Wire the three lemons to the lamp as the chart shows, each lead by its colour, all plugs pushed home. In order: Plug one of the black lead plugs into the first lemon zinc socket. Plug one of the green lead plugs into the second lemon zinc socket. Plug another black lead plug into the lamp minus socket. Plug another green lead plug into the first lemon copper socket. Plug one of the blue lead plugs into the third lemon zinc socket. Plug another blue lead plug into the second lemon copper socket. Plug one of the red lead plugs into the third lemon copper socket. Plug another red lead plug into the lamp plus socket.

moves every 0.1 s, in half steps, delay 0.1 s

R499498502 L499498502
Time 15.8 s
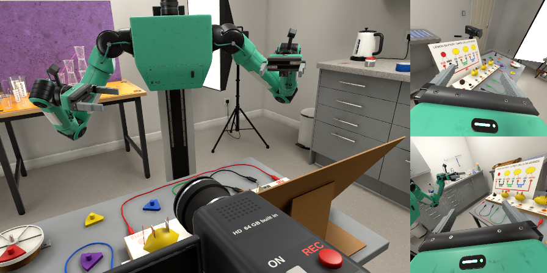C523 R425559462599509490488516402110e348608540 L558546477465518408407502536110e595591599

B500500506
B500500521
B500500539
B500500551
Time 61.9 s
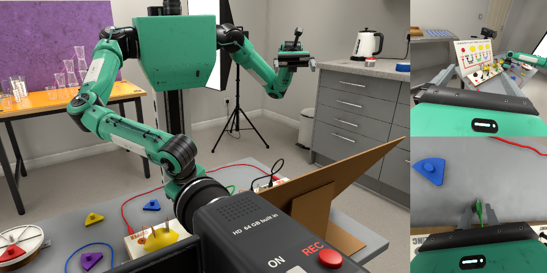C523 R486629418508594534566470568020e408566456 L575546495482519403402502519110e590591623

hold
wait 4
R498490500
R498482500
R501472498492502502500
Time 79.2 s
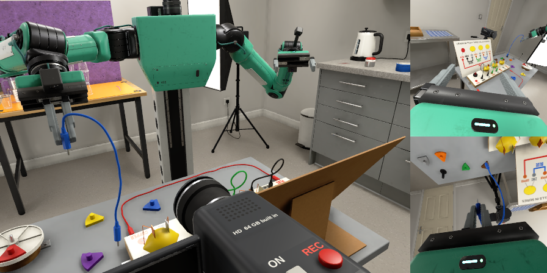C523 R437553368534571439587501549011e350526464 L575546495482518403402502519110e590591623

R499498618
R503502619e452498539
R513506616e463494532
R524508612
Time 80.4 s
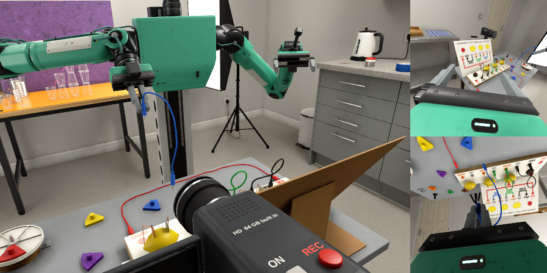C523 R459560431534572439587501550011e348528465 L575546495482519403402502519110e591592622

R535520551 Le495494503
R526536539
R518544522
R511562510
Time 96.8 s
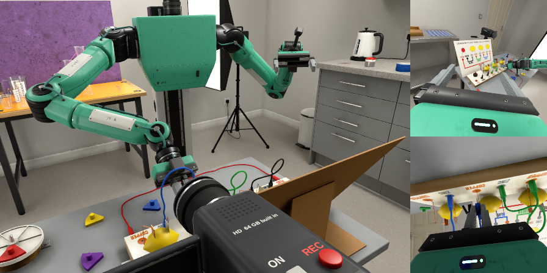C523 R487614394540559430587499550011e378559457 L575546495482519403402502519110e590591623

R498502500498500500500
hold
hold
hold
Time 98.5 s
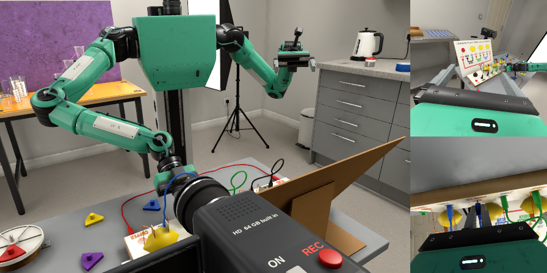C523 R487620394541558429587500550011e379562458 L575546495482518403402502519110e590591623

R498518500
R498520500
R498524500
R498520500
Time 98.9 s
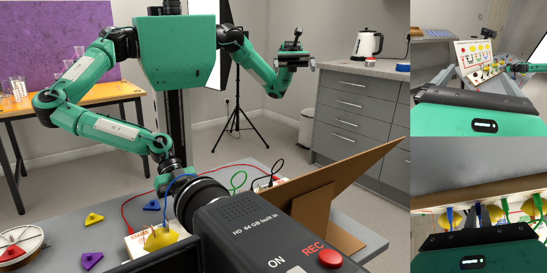C523 R487621394541558429587500550011e379564459 L575546495482518403402502519110e590591623

R496520501
hold
hold
R496510501
R496502501502500501521
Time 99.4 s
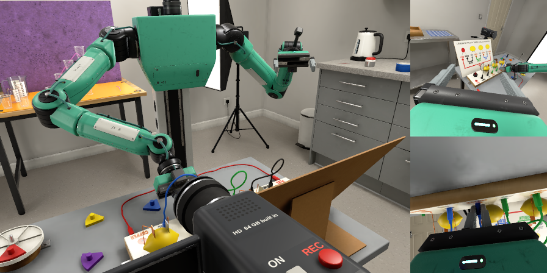C523 R487621394541557429587500550011e379564459 L575546495482518403402502519110e590591623

hold
R499498502
hold
hold
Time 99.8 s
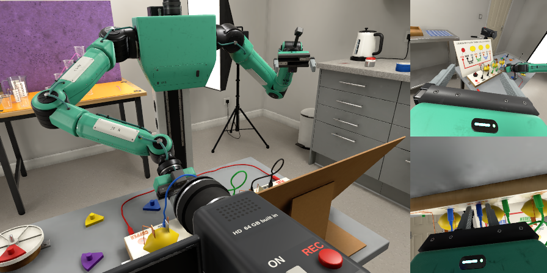C523 R487622394540558430587500550032e379564459 L575546495482519403402502519110e590591623

hold
hold
R495494505
R491486515
R484474529
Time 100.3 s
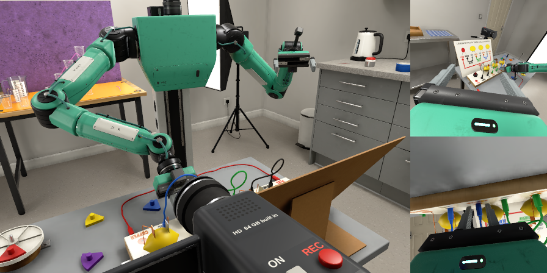C523 R486620395540558430587500550032e378563459 L575546495482519403402502519110e590591623

R475464541e468482504
R465452556e454476507
R461444567500498502500e445470510
R459448568505488505500e441460511
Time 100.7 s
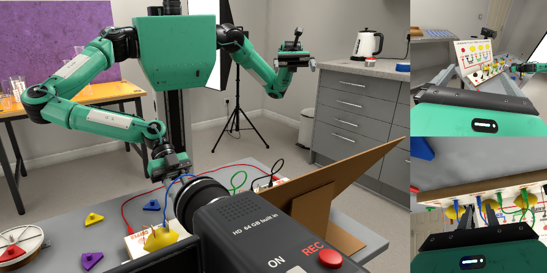C523 R480611406541558430586501550032e368559461 L575546495482518403402502519110e590591623

R463460557512476507500e441448511
R468478539520462514500e450430504
R475494523524448521500e466410494
R478504510523442525500e488410486
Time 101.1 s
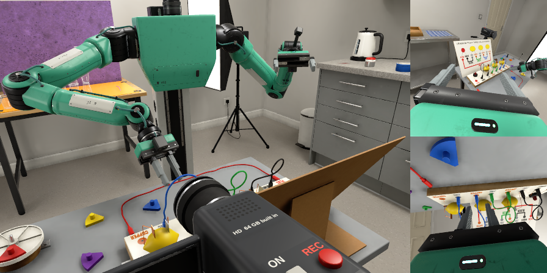C523 R474606415550570449571501571032e358545461 L575546495482518403402502519110e590591623

R478508501521440528500
R477508500520440530500
R475506498516438533500
R475508498513434536500
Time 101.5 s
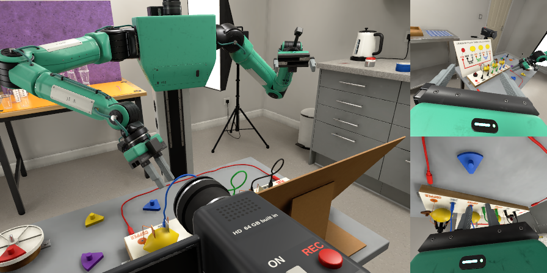C523 R469608415547586482534501594032e361530458 L575546495482519403402502519110e590591623

R470508497510432539500
R468510498504430542500
R466508494499428544500
R465508490492430543500
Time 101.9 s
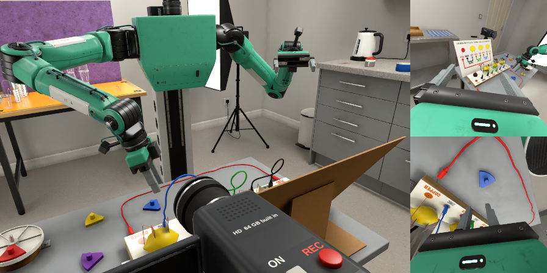C523 R462610414524597504484500599032e371528453 L575546495482519403402502519110e590591623

R466508486485430541500e553478481
R465508484481430538500e546474484
R467504482476430537500
R466504480473430533500
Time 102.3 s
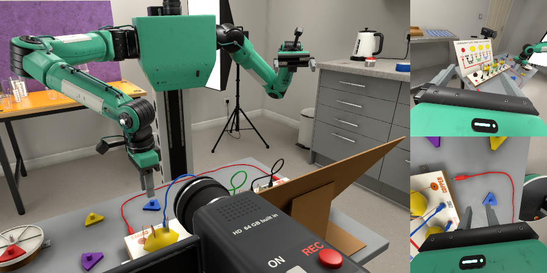C523 R455612410496600496438501578032e379523450 L575546495482519403402502519110e590591623

R470504479468430531500
R471502476465432525500e498482500
R475502475462432520500e485480506 Le503500497
R477502475460430514500e469486510
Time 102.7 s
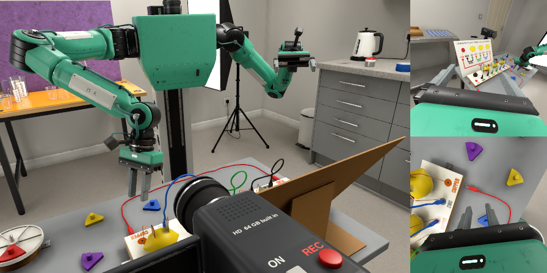C523 R449613405487593467407500537032e378519451 L575546495482518403402502519110e589590623

R480502476459430510500e454498516 Le507506494
R484498477458430504500e435516522
R485502481458430498500e416540533 Le505504495
R487496483461434493500
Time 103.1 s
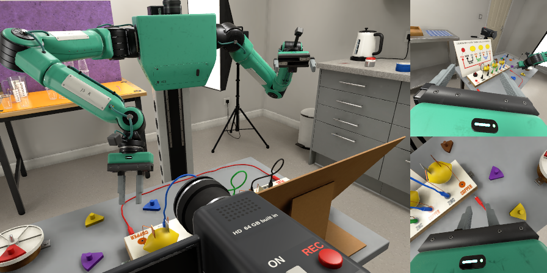C523 R446613400508579439401500486032e365521456 L575546495482518403402502519110e589590623

R488500486465442490500
R493494489471452491500
R495500495482466492500
R497498495490480494500
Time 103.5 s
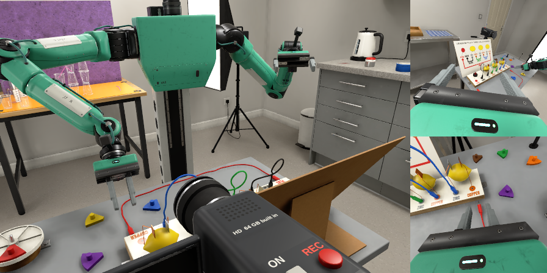C523 R445614398536565432412499453032e352527463 L575546495482519403402502519110e590591623

R498498499
hold
hold
hold
hold
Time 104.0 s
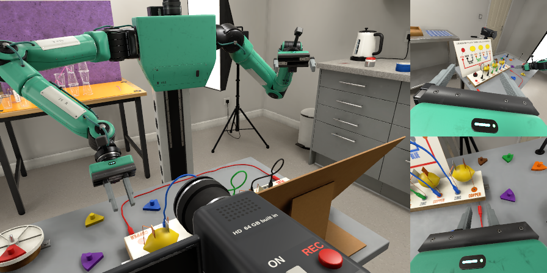C523 R444614397539563433413500450032e351528464 L575546495482519403402502519110e590591623

hold
R500498500
R502498501
hold
R500498502
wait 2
R500506500
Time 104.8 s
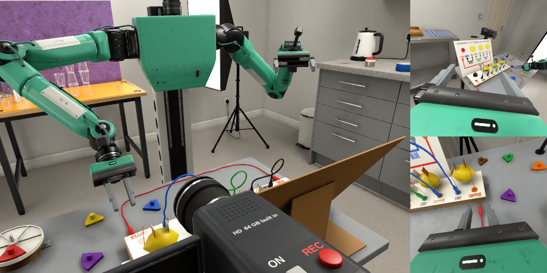C523 R445614397539563433413500450032e351528463 L575546495482519403402502519110e590591623

R503516495
R506532490
R509546487
R509552487
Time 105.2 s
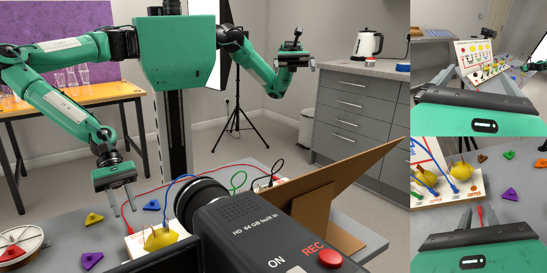C523 R446620395539563433413500450032e354532462 L575546495482519403402502519110e590591623

R507548488498502499500
R506538492
R503526495
R501514498500500500500
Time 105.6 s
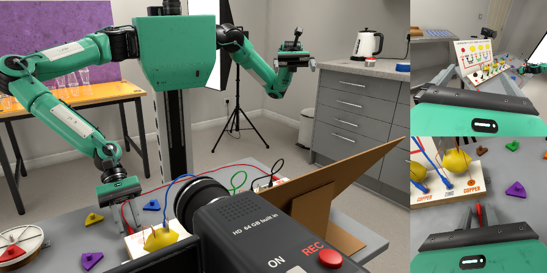C523 R448629393539562432413500451032e358539460 L575546495482519403402502519110e590591623

R502506500
R500500500
hold
hold
R500500500500500500468
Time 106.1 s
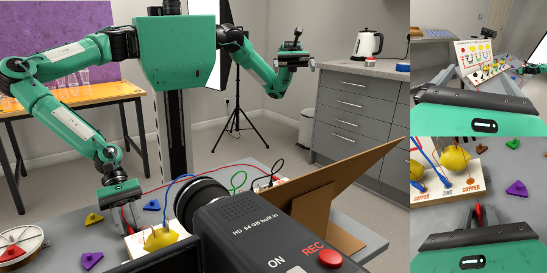C523 R448629393538562432413500451032e358539460 L575546495482519403402502519110e590591623

hold
hold
hold
hold
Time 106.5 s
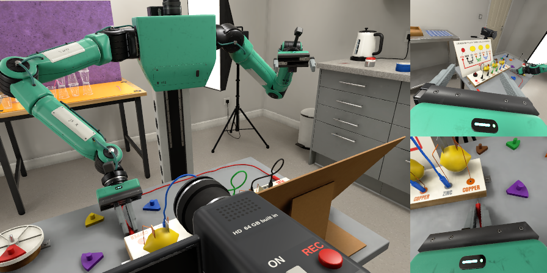C523 R448629393538562432413500451011e358539460 L575546495482519403402502519110e590591623

hold
R497492505
R496480507
R493460512
R490444519501502498500
R489434523508510490500
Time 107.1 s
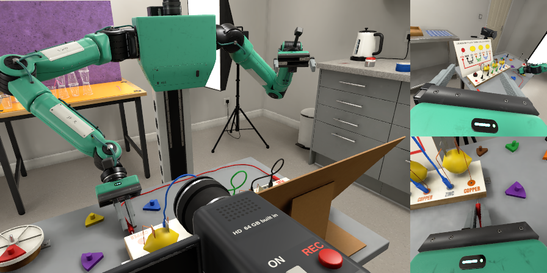C523 R447624394539562432413500451011e355535462 L575546495482519403402502519110e590591623

R492432525514518482500
R496438524519528470500
R499448521525538461500e479484514
R501454520530546455500e481494513
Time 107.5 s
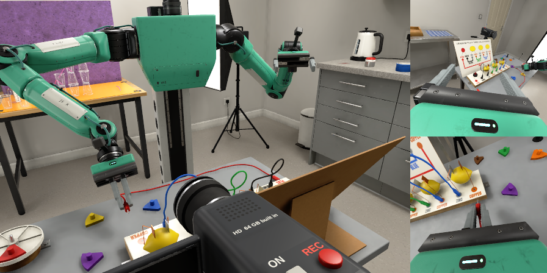C523 R445611399538564433408520467011e348530465 L575546495482519403402502519110e590591623

R503454520533550452500e483500513
R503456522533550451500
R503456522533552451500
R503456520533552451500
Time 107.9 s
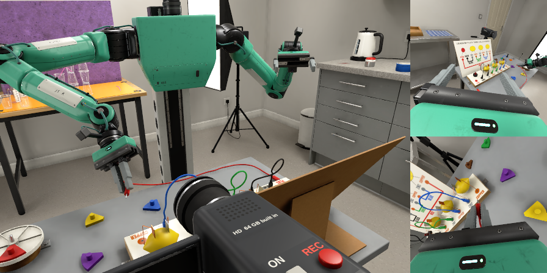C523 R446602403536567435416554509011e344530468 L575546495482519403402502519110e590591623

R505456519533552452500
R503456520532554453500
R503456522532554453500
R504462516532554453500e497502503
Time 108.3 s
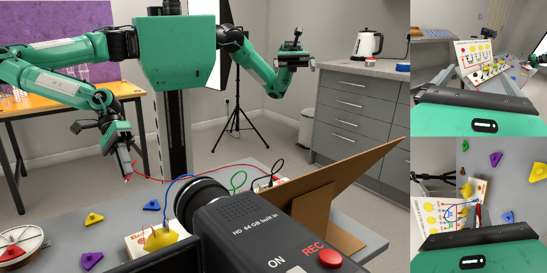C523 R447593407535570437451571551011e342532470 L575546495482519403402502519110e590591623

R506470507532556453500e503502497
R511486493532556455500
R515502478530556455500
R519520462530556455500
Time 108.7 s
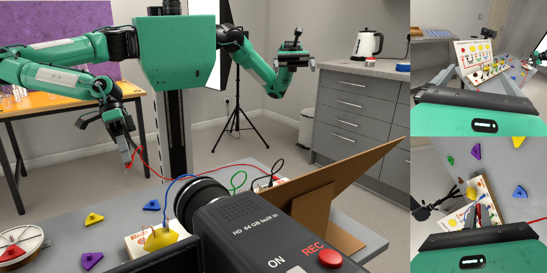C523 R449588407534573440500563577011e344534469 L575546495482519403402502519110e590591623

R521532451530558455500
R521538445530558455500
R521542443529556458500e544536477
R520544441525552461500e544536479
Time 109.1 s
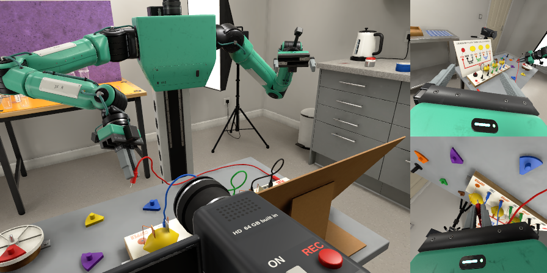C523 R453596396532575443551537578011e352541464 L575546495482519403402502519110e590591623

R518548440522548466500e547538480
R513550443517540471500e547538482
R510552450515534478500
R507546461510524483500
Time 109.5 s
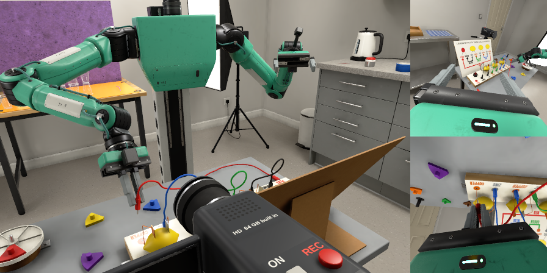C523 R457607384531577444579511560011e362549461 L575546495482519403402502519110e590591623

R504538474507518488500
R501524489504512493500
R500512498503506495500
R498506500
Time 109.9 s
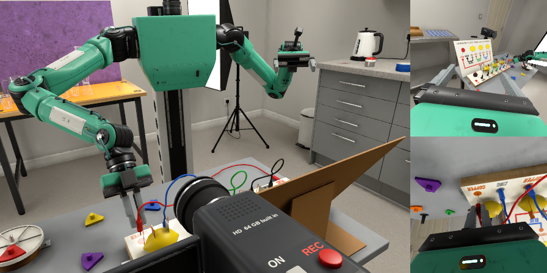C523 R458614379531578445587501550011e365553460 L575546495482519403402502519110e590591623

hold
R500498502
hold
hold
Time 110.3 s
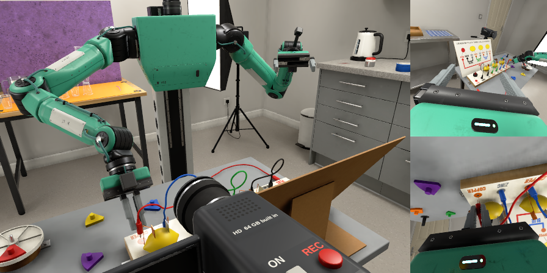C523 R458615379531578445587500550011e365553460 L575546495482519403402502519110e590591623

hold
R499500502
R501506504501500498500
R501510504503502497500
R500510502
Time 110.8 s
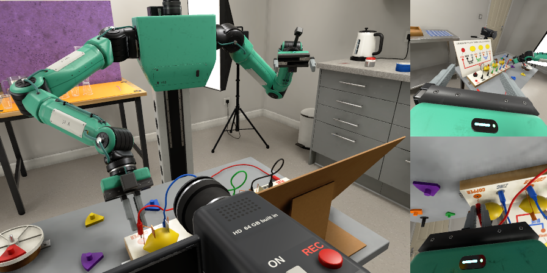C523 R458616379532578446587499549011e365554460 L575546495482519403402502519110e590591623

R499508502
R499508502
R498508500
R498510500
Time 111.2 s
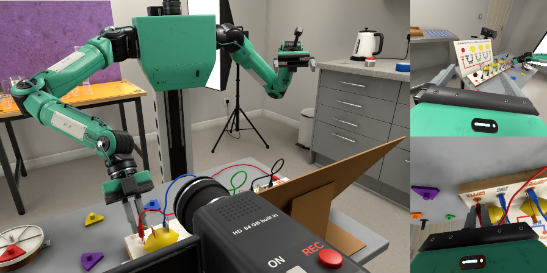C523 R458618379532578446587499549011e366555460 L575546495482519403402502519110e590591623

R499510502
R499514502
R498516500
R500516500
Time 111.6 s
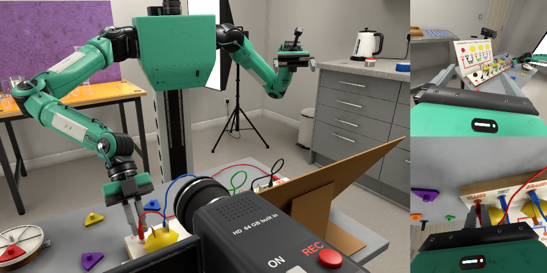C523 R458620380532578446587499549011e366556461 L575546495482518403402502519110e590591623

R500516500
R500520500
R498522500
R498524500
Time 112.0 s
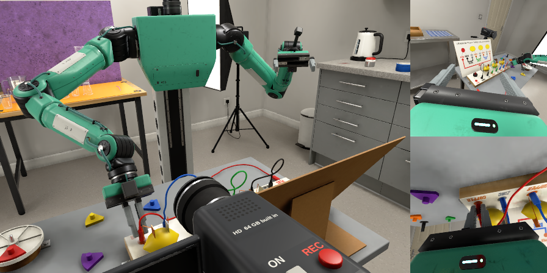C523 R458621379532578446587499549012e367557461 L575546495482518403402502519110e590591623

R499520502
hold
hold
R499510502
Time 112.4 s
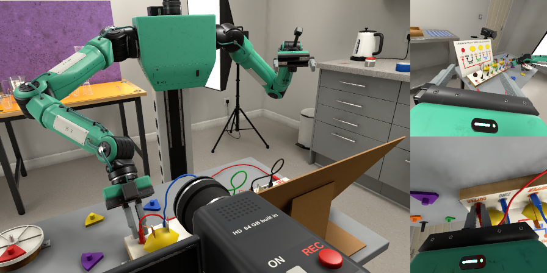C523 R458621379532577445587499549011e366557461 L575546496482518403402502519110e590591623

R499504502502498501521
R499502502
R500498500502500500500
hold
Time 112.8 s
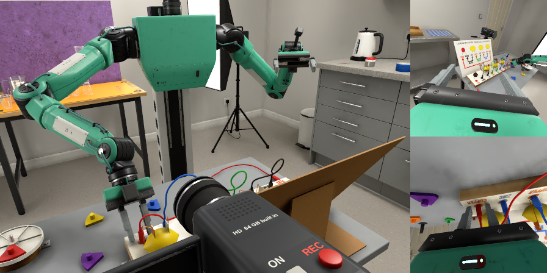C523 R458622379532578446587499550032e367557461 L575546495482519403402502519110e590591623

hold
hold
R499498502
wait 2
R497492505
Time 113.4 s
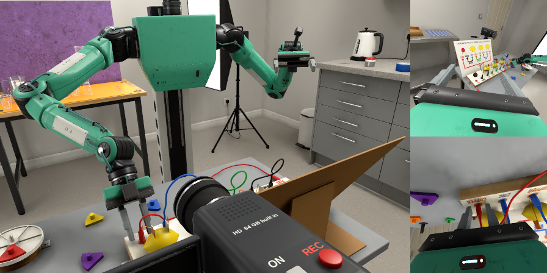C523 R458622380532578446587498549032e366557461 L575546495482519403402502519110e590591623

R492484510e490488500
R486470520e478480503
R481456532
R476438545
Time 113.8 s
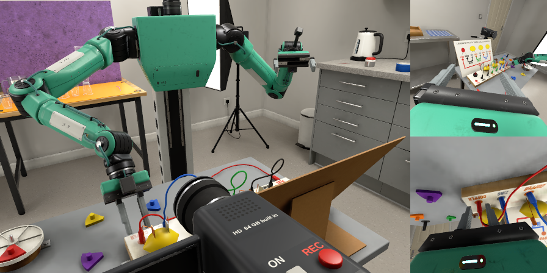C523 R456616383532578446587499549032e362553462 L575546495482519403402502519110e590591623

R470426553498498500500
R466430562493492498500
R463446567486486493500
R467468564481478488500
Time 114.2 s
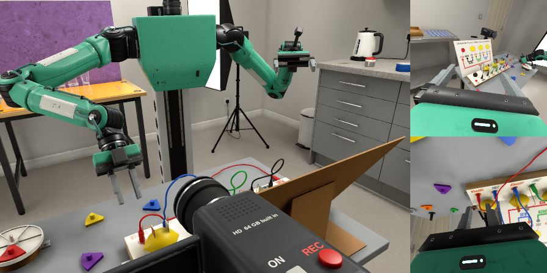C523 R449603395536575444584499554032e348548469 L575546495482518403402502519110e590591623

R471486559478474485500
R480500544480478486500
R487504530487484489500
R496502516492492494500
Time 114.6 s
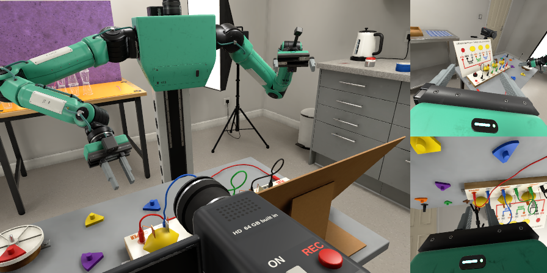C523 R445601405551563442575500566032e336547479 L574546495482519403402502519110e590591623

R500500506
hold
hold
L499498502
L494498500499502502500
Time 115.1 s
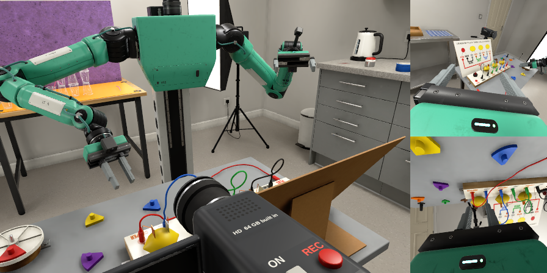C523 R445602405553561441575500567032e335547480 L575546495482519403402502519110e590591623

L484496496497506505500
L475494492496510507500
L466492488492512510500e502504485
L457490484489516515500e502506483
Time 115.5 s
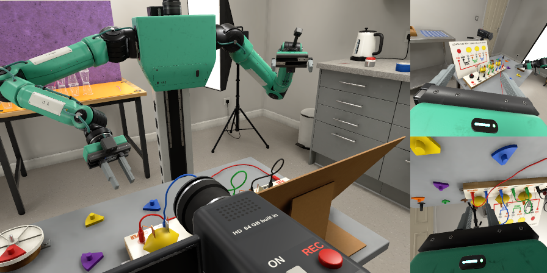C523 R445602405552561441575500567032e335547480 L570545493475514404403497525110e590592620

L448488482488520519500e502508477
L442484482487522524500e503510470
Re501492496 L437480479486524528500e504510466
L435478477485524533500e503510462
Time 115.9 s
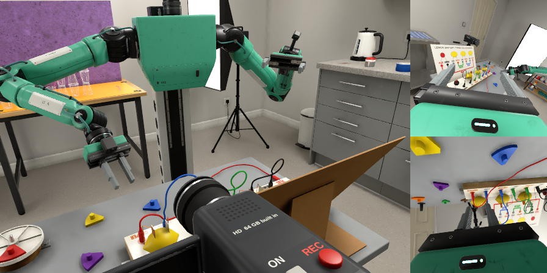C523 R445602405552562441575500567032e335547480 L558542488459500409410485540110e591594615

L433476478486524534500e504510460
R499500502 L433474478487524538500e503512456
L436474477488522542500e504510451
L440476474491520546500e503510448
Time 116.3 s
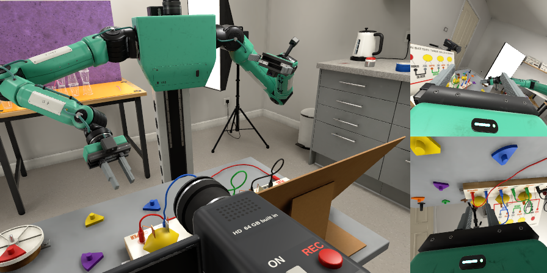C523 R444602405552561441575500567032e335546480 L544538482448479417425466556110e592596606

L443482469495518547500e502508444
L447492462502514549500e502506442
L448504457508512548500e501504440
L449520453516508546500e503502439
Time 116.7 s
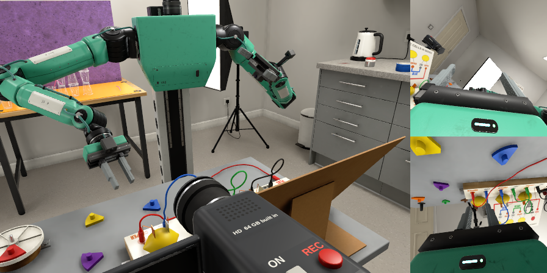C523 R444602405552561441575500567032e335546480 L533536474450460423447443563110e593597594

L450536449523506542500e505498437
L447556445530502538500e507494436
L445576444537500532500e509488436
L441596447543498524500e509482436
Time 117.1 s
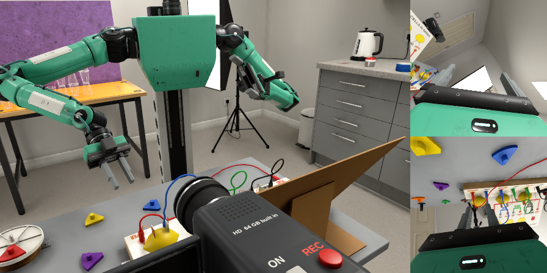C523 R444602405552561441575500567032e335546480 L522548462460464416468420550110e593597581

L443610452549494513500e512476433
L449620459549490500500e516470430
L459624467549488488500e520460425
L477620475545484474500e522450422
